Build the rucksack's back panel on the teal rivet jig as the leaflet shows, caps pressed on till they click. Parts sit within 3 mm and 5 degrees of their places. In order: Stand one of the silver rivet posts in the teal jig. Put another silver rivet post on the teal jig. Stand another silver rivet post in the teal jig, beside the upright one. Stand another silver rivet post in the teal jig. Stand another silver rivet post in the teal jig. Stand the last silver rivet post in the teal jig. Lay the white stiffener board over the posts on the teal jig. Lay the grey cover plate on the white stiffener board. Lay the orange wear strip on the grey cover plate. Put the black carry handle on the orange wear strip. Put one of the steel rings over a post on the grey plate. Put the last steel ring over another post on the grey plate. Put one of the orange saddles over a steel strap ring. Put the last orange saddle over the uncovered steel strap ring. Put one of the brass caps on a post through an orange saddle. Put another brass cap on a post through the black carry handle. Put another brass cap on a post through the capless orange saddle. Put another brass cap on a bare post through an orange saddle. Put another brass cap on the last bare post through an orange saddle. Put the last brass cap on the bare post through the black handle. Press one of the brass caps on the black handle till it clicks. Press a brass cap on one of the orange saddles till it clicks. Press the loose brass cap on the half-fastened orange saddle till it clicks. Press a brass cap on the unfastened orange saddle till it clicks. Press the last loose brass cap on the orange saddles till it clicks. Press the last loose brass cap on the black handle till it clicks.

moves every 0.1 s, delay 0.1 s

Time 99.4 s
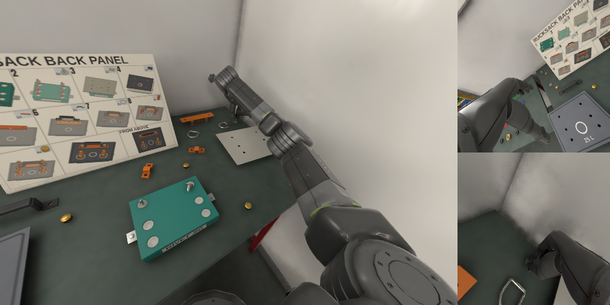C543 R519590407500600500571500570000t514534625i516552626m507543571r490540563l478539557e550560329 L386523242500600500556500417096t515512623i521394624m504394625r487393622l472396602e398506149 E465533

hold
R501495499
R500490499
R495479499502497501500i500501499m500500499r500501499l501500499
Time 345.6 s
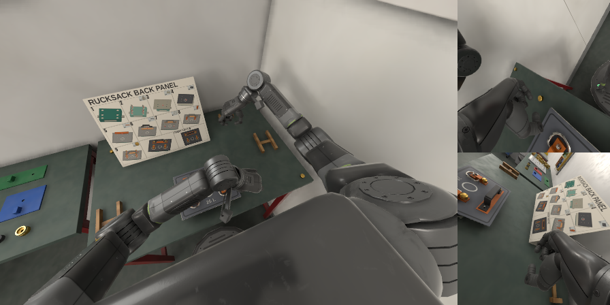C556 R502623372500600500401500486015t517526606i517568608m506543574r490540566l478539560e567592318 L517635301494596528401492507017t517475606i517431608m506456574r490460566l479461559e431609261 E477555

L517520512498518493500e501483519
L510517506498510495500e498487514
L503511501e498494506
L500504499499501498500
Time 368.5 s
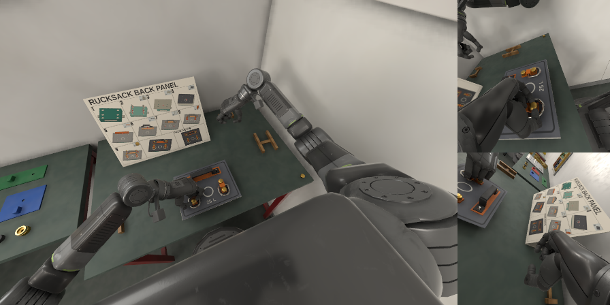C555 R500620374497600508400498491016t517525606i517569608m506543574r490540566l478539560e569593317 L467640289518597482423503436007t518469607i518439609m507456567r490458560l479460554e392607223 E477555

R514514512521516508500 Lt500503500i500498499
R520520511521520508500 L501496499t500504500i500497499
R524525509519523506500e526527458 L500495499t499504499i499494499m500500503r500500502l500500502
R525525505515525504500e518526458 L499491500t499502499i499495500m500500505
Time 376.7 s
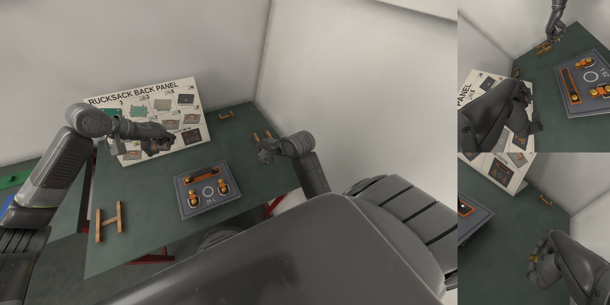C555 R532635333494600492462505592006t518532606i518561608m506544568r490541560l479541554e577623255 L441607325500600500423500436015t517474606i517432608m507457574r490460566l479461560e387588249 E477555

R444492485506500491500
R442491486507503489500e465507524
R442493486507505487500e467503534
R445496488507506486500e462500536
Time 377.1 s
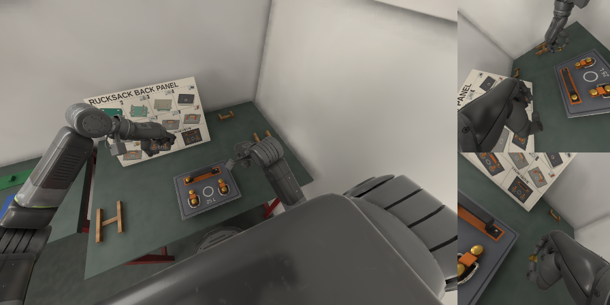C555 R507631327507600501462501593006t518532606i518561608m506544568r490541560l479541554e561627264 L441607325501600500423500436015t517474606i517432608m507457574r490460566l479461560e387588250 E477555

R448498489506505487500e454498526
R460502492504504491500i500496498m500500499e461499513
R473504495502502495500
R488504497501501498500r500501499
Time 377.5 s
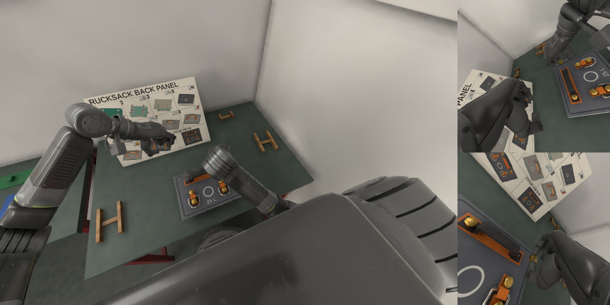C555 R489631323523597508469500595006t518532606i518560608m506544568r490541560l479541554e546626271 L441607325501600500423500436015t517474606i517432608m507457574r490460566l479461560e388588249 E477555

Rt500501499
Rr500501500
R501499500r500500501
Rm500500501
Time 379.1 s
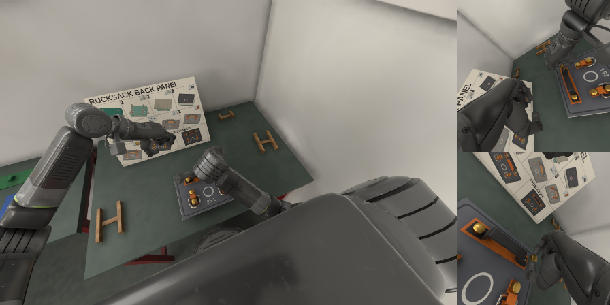C555 R488634323524597509469499595005t518532606i518560608m506544568r490542560l479541554e547626270 L441607325501600500423500436015t517474606i517432608m507457574r490460566l479461560e387588249 E477555

R502510499
R501509500
R501508500
R501506499
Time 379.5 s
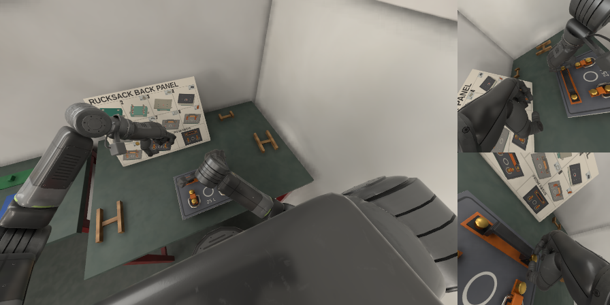C555 R488638323524597510469498595005t518532606i518560608m506544568r490542560l479541554e549627268 L441607325501600500423500436015t517474606i517432608m507457574r490460566l479461560e387588249 E477555

R501503499500500501500
hold
hold
R501499500
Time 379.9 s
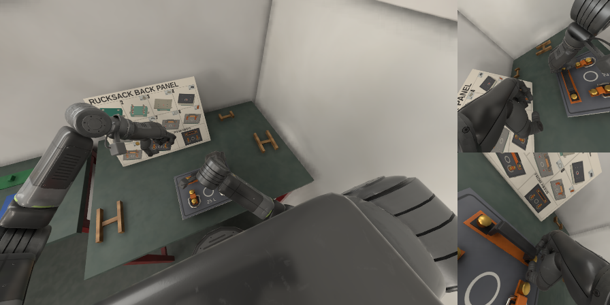C555 R488639323524597509469498595006t518532606i518560608m506544568r490542560l479541554e550627268 L441607325501600500423500436015t517474606i517432608m507457574r490460566l479461560e387588250 E477555

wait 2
Ri500498499
Rt499500500i500499500
Rt500499500i500501500
Rt500498500i500502500
Rt500497500i500502499
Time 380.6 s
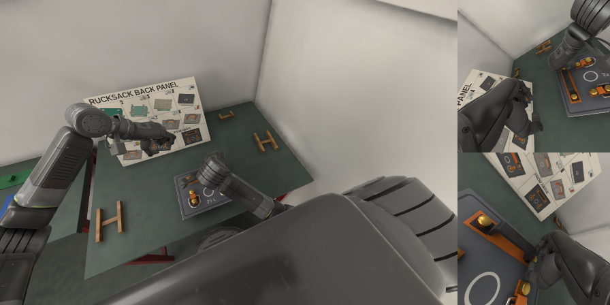C555 R488639323524597510469498595007t518531607i518562608m506544568r490542560l479541554e550627268 L441607325501600500423500436015t517474606i517432608m507457574r490460566l479461560e387588250 E477555

Rt500497500i500503500
Rt499496500i499505500m500500502r500500502l500500502
Rm500499504l500498503
Rt500499500m500499505
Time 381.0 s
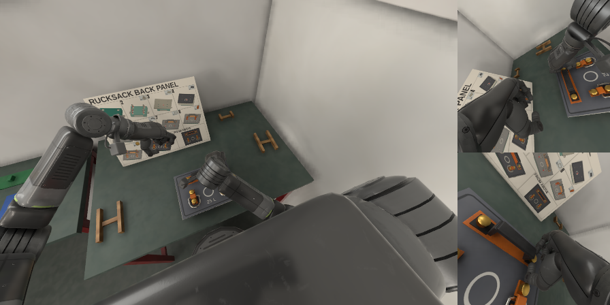C555 R488639323523597510469498595013t517527606i517566608m506544569r490541561l479540555e550627268 L441607325501600500423500436015t517474606i517432608m507457574r490460566l479461560e387588249 E477555

Rt500499500r500500502l500499503
R500497499
R500492499r500500502
R501487500500498501500
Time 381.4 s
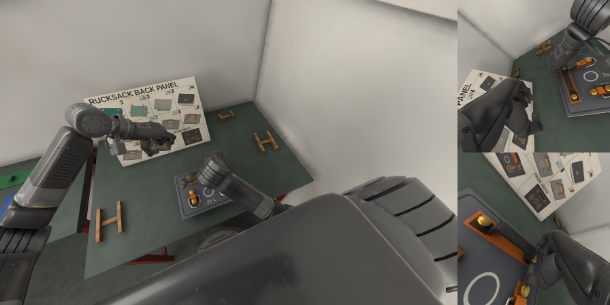C555 R488639323524597509469498595014t517527606i517568608m506543573r490541563l479539558e549627268 L441607325501600500423500436015t517474606i517432608m507457574r490460566l479461560e387588249 E477555

R501482500499493503500m500501501r500499501
R502480500497487505500r500499501
R501480500495482508500e518495517
R501482501494479509500r500500501l500500501e523494519
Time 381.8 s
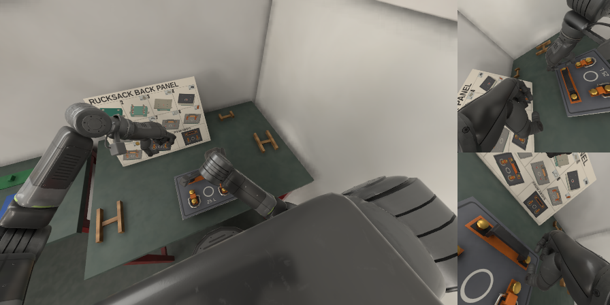C555 R488633323519598510461499592015t517526606i517568608m506544574r490541565l478539559e550626270 L441607325501600500423500436015t517474606i517432608m507457574r490460566l479461560e387588250 E477555

R501486501493477509500
R501496501493478508500
R500509501493480507500
R500518500495486505500
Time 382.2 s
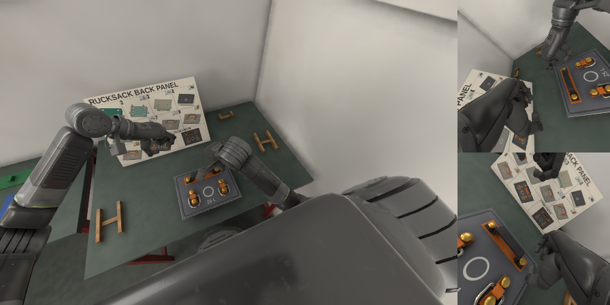C555 R487629323504600504433500574015t517526606i517568608m506544574r490541566l478539560e561624276 L441607325501600500423500436015t517474606i517432608m507457574r490460566l479461560e387588249 E477555

R501519499497493503500
R501514499
R500507499
hold
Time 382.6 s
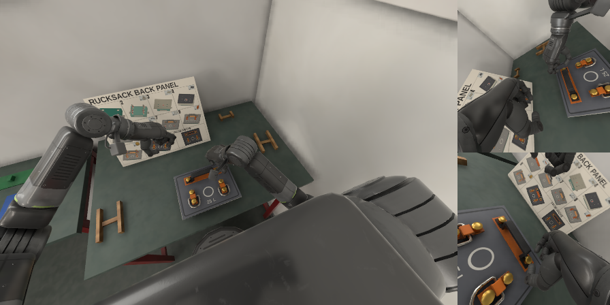C555 R487635323500600500426500567015t517526606i517568608m506544574r490541566l478539560e565624274 L441607325501600500423500436015t517474606i517432608m507457574r490460566l479461560e387588249 E477555

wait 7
R500499499
hold
hold
hold
Rt501505500i501494500
R500499500
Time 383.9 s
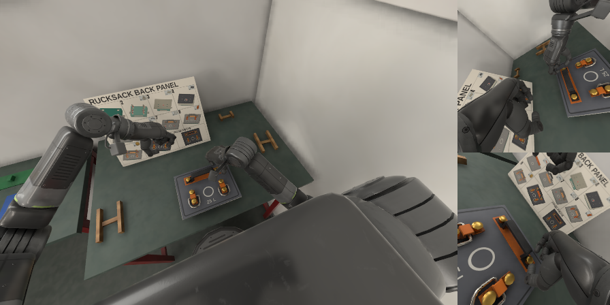C555 R487636323500600500426500567015t517526606i517568608m506544574r490541566l478539560e565624274 L441607325501600500423500436015t517474606i517432608m507457574r490460566l479461560e387588249 E477555

Rt500504500i501494500
Rt500502500i501494500
Ri501494500
Rt500502500i501494500
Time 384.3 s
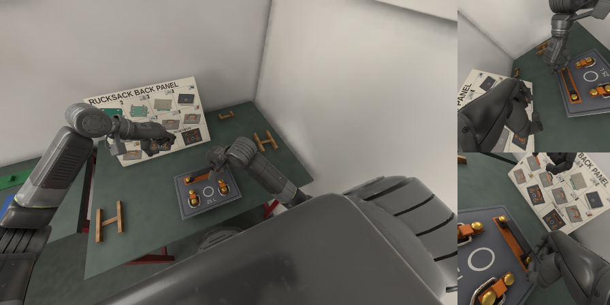C555 R487636323500600500426500567006t518531606i519560608m506544574r490541566l478539560e565624274 L441607325501600500423500436015t517474606i517432608m507457574r490460566l479461560e387588249 E477555

Rt500503500i500494500
Rt500504500i500494499
Rt500504500
Rt500504500
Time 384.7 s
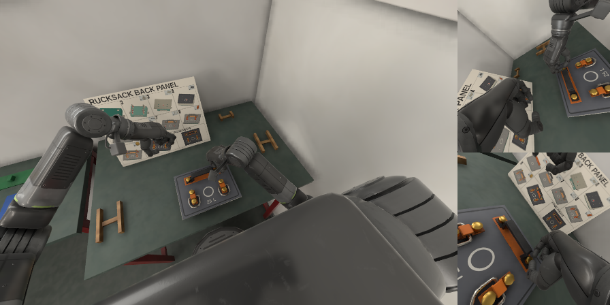C555 R487636323500600500426500567000t518535607i519552608m506544574r490541566l478539560e565624274 L441607325501600500423500436015t517474606i517432608m507457574r490460566l479461560e387588249 E477555

Rt500504500
hold
R500500499t500504500
R500502499500499501500t500505500
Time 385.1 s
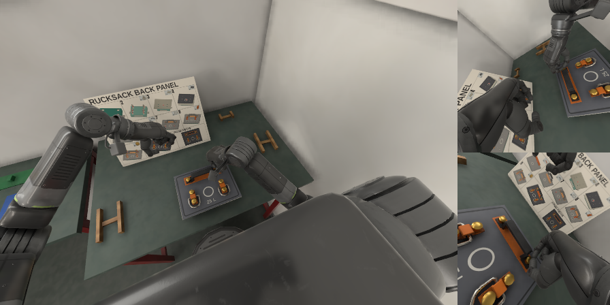C555 R487636323500600500426500567000t518538607i519552608m506544574r490541566l478539560e565624274 L441607325501600500423500436015t517474606i517432608m507457574r490460566l479461560e387588249 E477555

R500504498t500503498i501496498l501500499
R501504499i501497498m500500497r500500497l501500497
R501505499
R500506500m500500497r500500497l500500497
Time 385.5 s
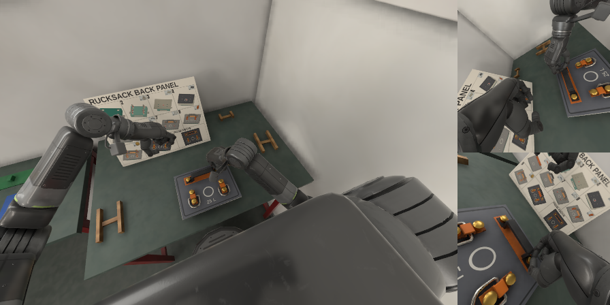C555 R487637323500600500426500567000t517540606i520551608m506544573r490541564l479539558e566624273 L441607325501600500423500436015t517474606i517432608m507457574r490460566l479461560e387588249 E477555

R500507499t501507497i501494497m500500497r499500498l500501498
R501509499t503517490i503485490m500500497r499501498
R501510499t504525483i504478483m500500497r500501497l500501498
Rt505525482i505478482m500500497l500501498
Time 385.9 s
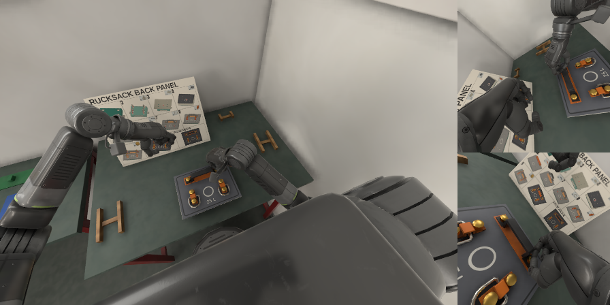C555 R486638324499600501426499567000t517540605i520550606m506544569r490541561l479540556e566624273 L441607325501600500423500436015t517474606i517432608m507457574r490460566l479461560e387588250 E477555

Rm500500497r500501497l500501498
Rm500500497l500501498
Rm500500497r500501497l500501498
Rl500501498
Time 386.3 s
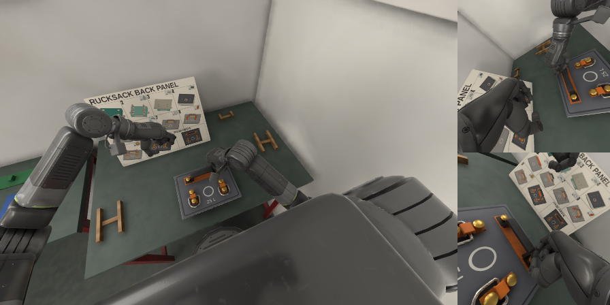C555 R486638324499600501426498567000t517541605i520550606m506544565r490542558l478541553e566624273 L441607325501600500423500436015t517474606i517432608m507457574r490460566l479461560e387588250 E477555

Rm500501498
hold
R502511500
R502513500r499501499
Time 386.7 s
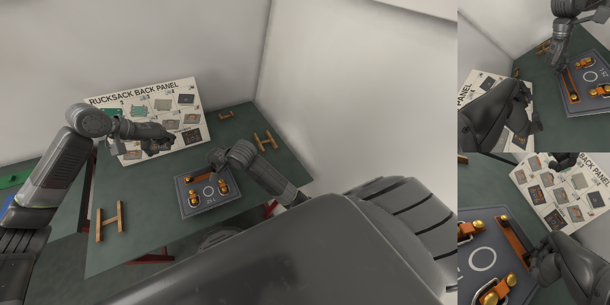C555 R486638324498600501426498567000t517541605i520550606m506545563r490543556l478542551e566624273 L441607325501600500423500436015t517474606i517432608m507457574r490460566l479461560e387588250 E477555

R502515499
hold
hold
hold
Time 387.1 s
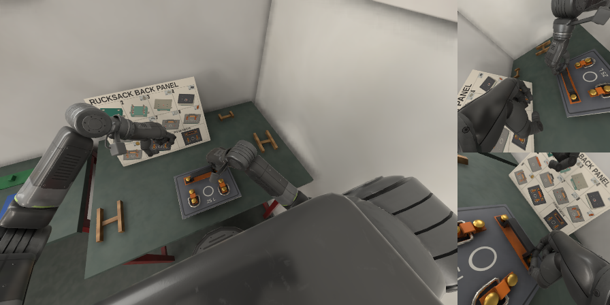C555 R486638324498600501426498567000t517541605i520550606m506545563r490543556l478542551e566624273 L441607326501600500423500436015t517474606i517432608m507457574r490460566l479461560e387588250 E477555

R502508500
R502501500
R502494500
R501487500
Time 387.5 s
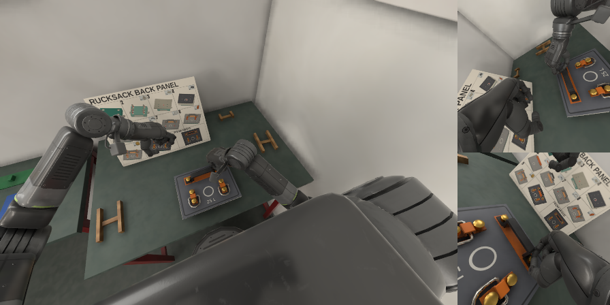C555 R487638323500600500425500567000t517541606i519550607m506545563r490543556l478542551e566624273 L441607325501600500423500436015t517474606i517432608m507457574r490460566l479461560e387588249 E477555

R501476498500498500500
R502469496500495500500t505522484i505481484
R504472490500486500500t505521484m500500501r500500501l501499500
R506483485500477500500
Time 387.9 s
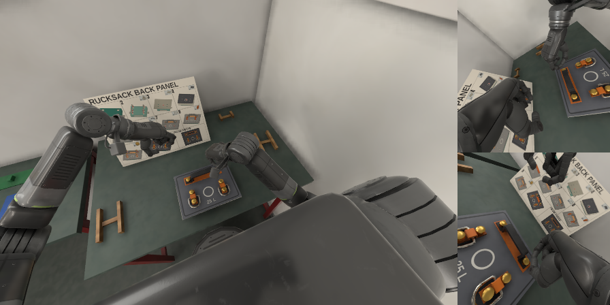C555 R487627322499600500420500560000t517541606i519550607m506545563r490543556l478542551e565622279 L441607325501600500423500436015t517474606i517432608m507457574r490460566l479461560e387588249 E477555

R508497481500472500500t505522484l501499501
R508507481500471500500t505522483i505480483
R507515480500471500500t504520485i504482485m500500499r500500499l500501499
R506518482500473500500t504516488i504485488m500501497r500501498l500501498e520493499
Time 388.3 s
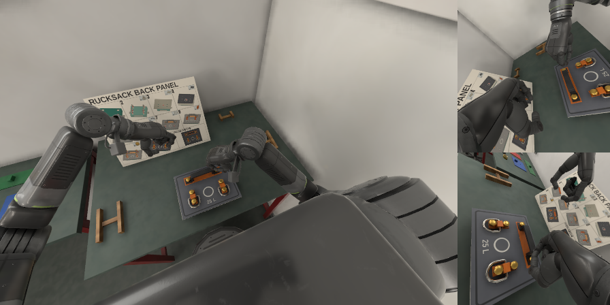C555 R490628315500600500404500530000t517541606i519550607m506545563r490543557l478541552e572620281 L441607325501600500423500436015t517474606i517432608m507457574r490460566l479461560e387588249 E477555

R505518486499479500500t503513491i503489491e514496496
R504516491499487500500t502509493i502492494m500501497r500501498l500501498e509498496
R502511495500494500500t502506495i502495496m500501498r500501498
R500507498t501500498i501500499m500501498r500501498l500501498
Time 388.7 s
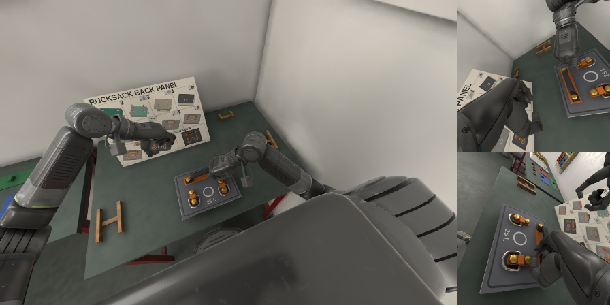C555 R491636310500600500400500504000t517541605i520550607m506546560r490544554l478543549e579618280 L441607325501600500423500436015t517474606i517432608m507457574r490460566l479461560e387588249 E477555

R500504500t500499499i500502500m500499502r499500500l500500501
R500505500500500500500m500498505r500499503l501498503
R500507499m500498506r500498504l501498504
R500509499t501505498i501496498m500499505r500498505l501498504
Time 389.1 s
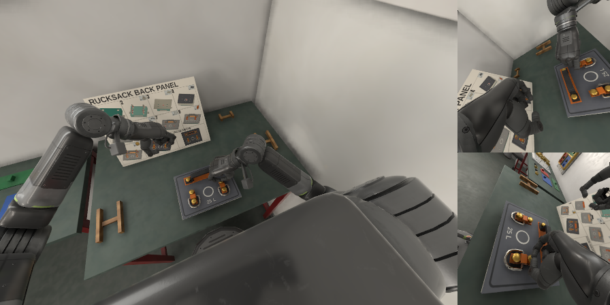C555 R491638310500600500400500503000t517539605i520552606m506545564r490543557l478541551e579618279 L441607325501600500423500436015t517474606i517432608m507457574r490460566l479461560e387588249 E477555

R501511499t503515491i503487492m500499503
R501514499t505523484i504480485m500500501r500500501
R502514499t505523483i504479484m500501498r500501498l500501499
Rt506524484m500501498
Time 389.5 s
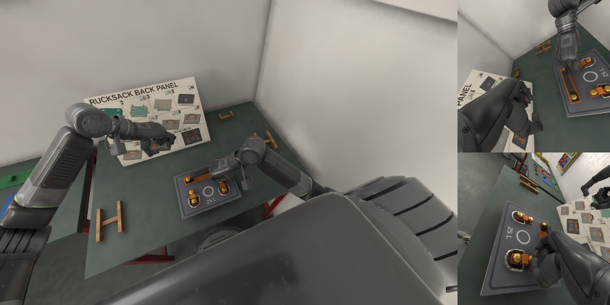C555 R491639311498600501400498503000t516541603i520551604m506544566r490542559l478541553e579618279 L441607326501600500423500436015t517474606i517432608m507457574r490460566l479461560e387588250 E477555

Ri505479485m500501498r500501497l500501498
Rt501500503i499501503m500499510r500498508l501498507
hold
R502509500
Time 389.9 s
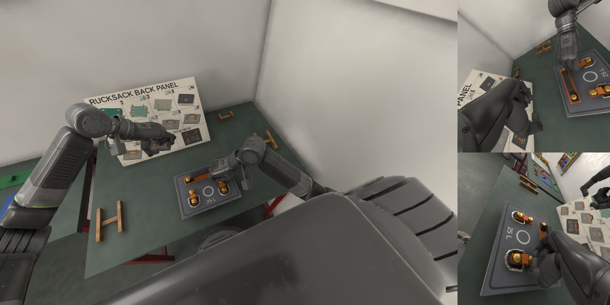C555 R491639311498600501400498503000t516541603i520551604m506543572r490541564l479539558e579618279 L441607325501600500423500436015t517474606i517432608m507457574r490460566l479461560e387588250 E477555

R502503500
R502496500t502501503i500499503
R501490500
R501486498500497500500t501503499i500498499
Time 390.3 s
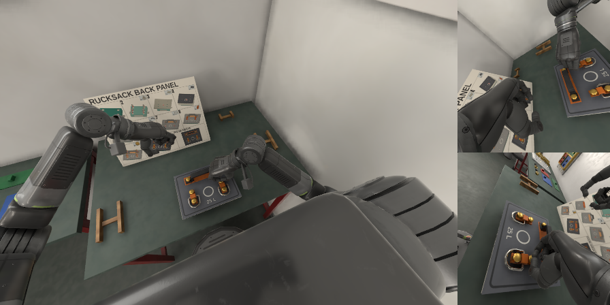C555 R491637310500600500400500503000t517540606i519552608m506544574r490541566l479539560e579617280 L441607325501600500423500436015t517474606i517432608m507457574r490460566l479461560e387588249 E477555

R502484495500492500500t503515491i503487491m500500497r500500498l500500498
R504487490500485500500t505523482i505479483r500500497
R505492486500478500500t505525480i505478481m500500497r500500497l501500497
R505498484500474500500m500500497r500500497l501501497e502494511
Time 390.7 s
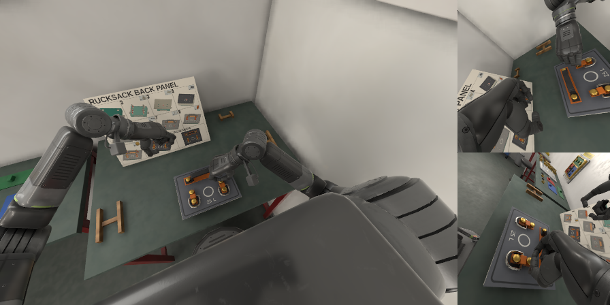C555 R493632307500600500401500484000t517542606i519551607m507544572r490541563l479539557e580615285 L441607325501600500423500436015t517474606i517432608m507457574r490460566l479461560e387588249 E477555

R505502485500474500500t505525480i505478481m500500497r500500497e500495509
R505506487500478500500m500500497r500500497l500500498
R504508491500485500500t504521483i505481484m500500497r500500497l500500498
R502509495500492500500t503517487i504485488m500500497l500500498
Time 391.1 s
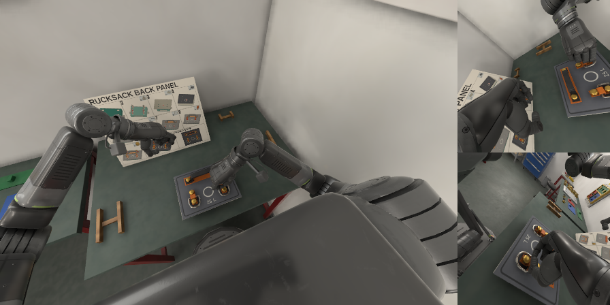C555 R494635302500600501410500455000t517542606i519551607m507544568r490540560l479540554e581613287 L441607325501600500423500436015t517474606i517432608m507457574r490460566l479461560e387588249 E477555

R501507497t502512490i503488491m500500497r500501497l500501498
R500505499t502508493i502493494m500500497l500501498
R500504499500500500500t501503497i501497498m500500497r500501497l500501498
R500505499t501499499i501501500m500500497l500501498
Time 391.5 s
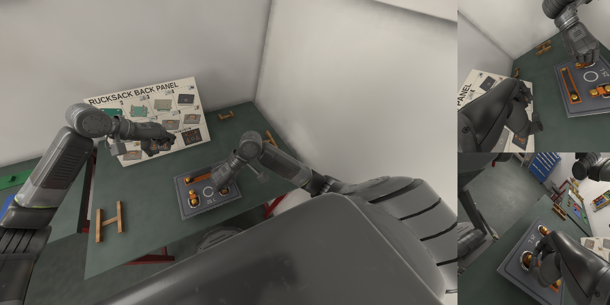C555 R494637301500600500412500453000t517541605i519551606m507544564r490541557l478541552e581614287 L441607325501600500423500436015t517474606i517432608m507457574r490460566l479461560e387588249 E477555

R500508499i501501500m500501499r500502499l500501499
R500510500t500499499i500501500m500500502r500501502l501500501
R501513500t501510494i501492495m500500504r500500503l501499503
R501513499t503519488i503484489
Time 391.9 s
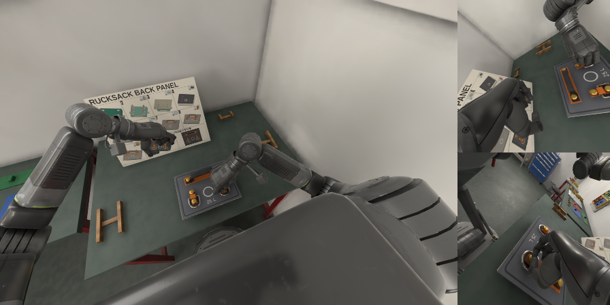C555 R494639302499600500412499453000t517540603i520552604m507544564r490542557l478541551e581614286 L441607325501600500423500436015t517474606i517432608m507457574r490460566l479461560e387588250 E477555

R501512500t505525484i505480486m500501500r499500500l500500501
Ri505479486m500501498r499501498l500501499
Rl500501498
Rt505525484m500500498
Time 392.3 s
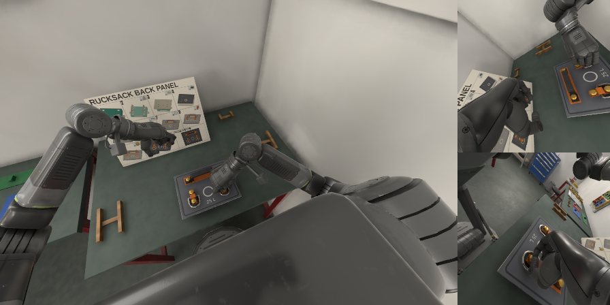C555 R494639302498600500412499453000t517541603i520551604m507545564r489543557l478542552e581614286 L441607325500600500423500436015t517474606i517432608m507457574r490460566l479461560e387588250 E477555

R502511501i505478485
R502505501t505526484
R501499501
R501493500i505477483r500501499
R499488500t506525480
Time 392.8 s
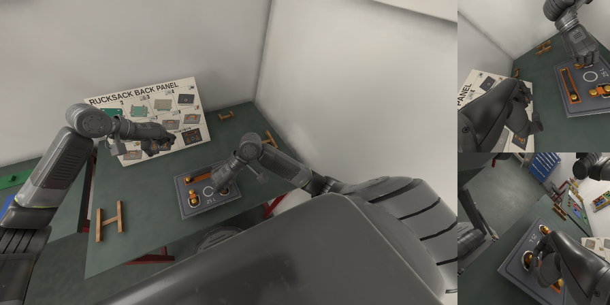C555 R494638301499600500412500453000t517542606i519551607m507545563r489543557l478542551e581613287 L441607325501600500423500436015t517474606i517432608m507457574r490460566l479461560e387588250 E477555

R491483496500503500500t506525479i506477480
R480482491500507500500t505522483i505479483 L500499499
R475488488500510500500r500499500e475511498
R483494492m500500501
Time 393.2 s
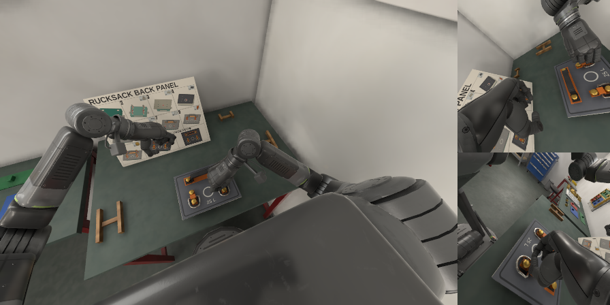C555 R489632299500600500409500458000t517542606i519551608m507545563r490543556l478542551e575615288 L441607325500600500423500436015t517474606i517432608m507457574r490460566l479461560e387588249 E477555

Rt505521484i505481484r500500501
Rt504521485i504481485r500500501l500500501
Rt504519486i504483487m500500499r500501499l500500499
Rt503515489i503486490m500501497r500501498l500501498
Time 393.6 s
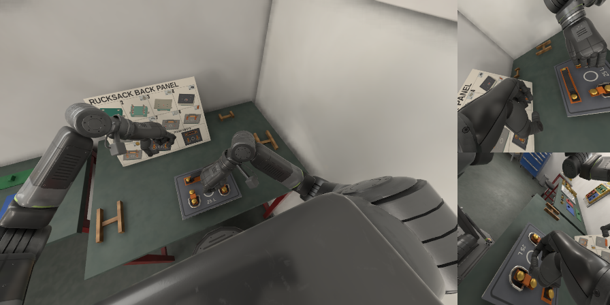C555 R487631298500600500408500462000t517542606i519551608m507545564r490543557l478542552e573616288 L441607325501600500423500436015t517474606i517432608m507457574r490460566l479461560e387588249 E477555

R500499499t503511492i503490493
R498499499500501500500t502508494i502493495m500501497r500501498l500501498
R487499494500505500500t502504496i502496497m500501498r500501498
R473499488500510500500t501500498i501501499m500501498r500501498l500501499
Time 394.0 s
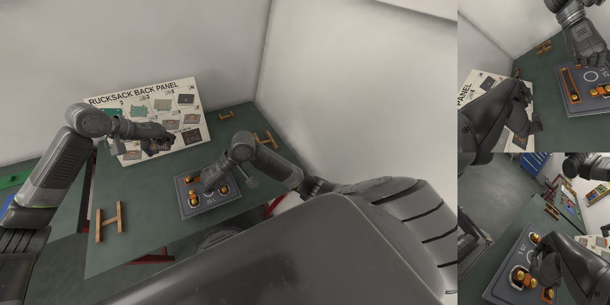C555 R486631298500600500407500463000t516542606i519551607m507546560r490544554l478543549e572617287 L441607325501600500423500436015t517474606i517432608m507457574r490460566l479461560e387588249 E477555

R461501483500514500500t501500499m500499502r500500501l501499502
R457504482500516500500t500500499m500498505r500499503l501498503
R465508485500513500500m500498506r500498505l501498504
R478511490500508500500m500499505r500498504l501498504
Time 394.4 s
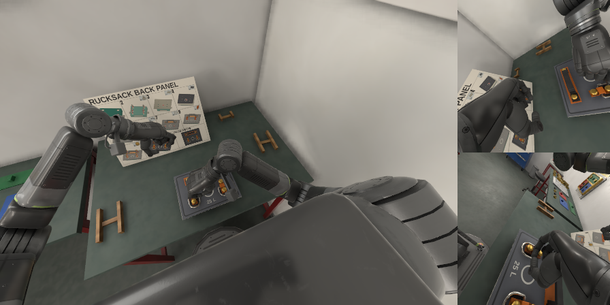C555 R471633292500600500402500481000t517540605i520553607m507545563r490543556l478542551e559622283 L441607325501600500423500436015t517474606i517432608m507457574r490460566l479461560e387588249 E477555

R491510496501504500500r500499503
R498507499t502510495i501491495m500500503r500499502
R501504500t504519486i504483487m500500501r500500501
R502504499t505522482i505481483m500500498r500501498l500501498
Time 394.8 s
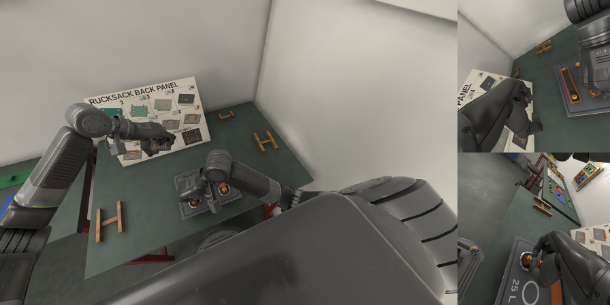C555 R467637290500600500401500487000t517541605i519551606m507544567r490541560l479540554e557623281 L441607325501600500423500436015t517474606i517432608m507457574r490460566l479461560e387588249 E477555

R501506499t504518486i505485488r500501497e503502494
R501508499t503514490i504488491m500500497l500501498
R501510500t502509494i503492495m500500497r499501498l500501498
R501513500t502510494r499501498l500501498
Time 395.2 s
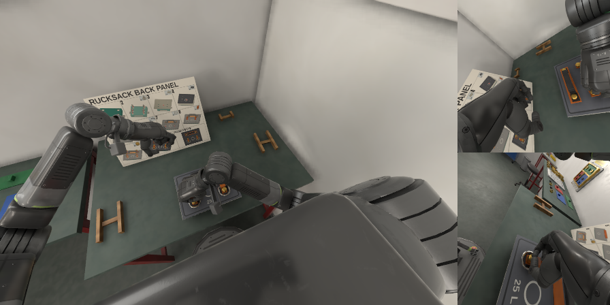C555 R467638290500600500401500486000t517541604i519551605m507544564r490542557l478541552e558623279 L441607325501600500423500436015t517474606i517432608m507457574r490460566l479461560e387588250 E477555

Rt504520487i505484489m500501498
R502512500t505525483i505480485
Ri505479485
Rt505525483
